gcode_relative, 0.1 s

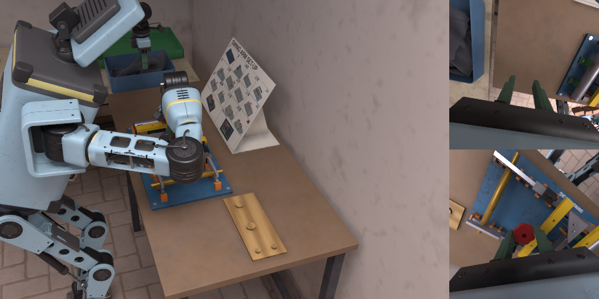R 409 -116 143, 0 0 -100, -74 67 0, 40. L 395 385 181, -1 0 -100, 1 -100 0, 36. Base. Camera 133 -1350 1036, 27 76 -60, 95 -32 2

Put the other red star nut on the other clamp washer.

T1 G91 G1 X-0.4 Y19.9 Z-3.8 A0.1 B-0.4 C4.8 S29.6
